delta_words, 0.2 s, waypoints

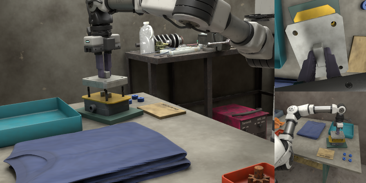R -115 186 1126, -1 100 0, 72 0 70, 18. Base. Camera 328, -1 22 98, 100 6 0

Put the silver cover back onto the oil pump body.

R down 4 close 18 B500500500
